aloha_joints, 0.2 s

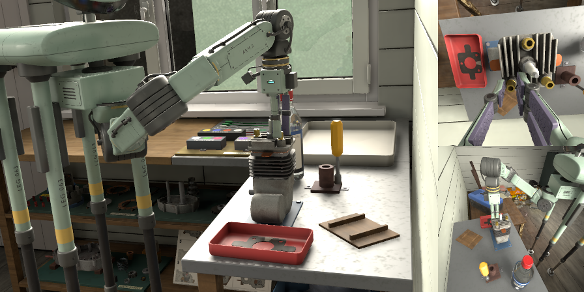R joints 29 109 -63 107 118 -108 69, 581 198 233, 0 0 -100, -30 95 0, 19. Torso joints 614. Base. Camera 1313 -813 536, -65 71 -26, 75 66 -8
[0.514, 1.911, -1.103, 1.871, 2.057, -1.885, 1.212, 0.16, 0.614, 0.000, 0.000, 0.000]

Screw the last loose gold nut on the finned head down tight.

[0.517, 1.908, -1.099, 1.870, 2.055, -1.889, 0.703, 0.16, 0.614, 0.000, 0.000, 0.000]
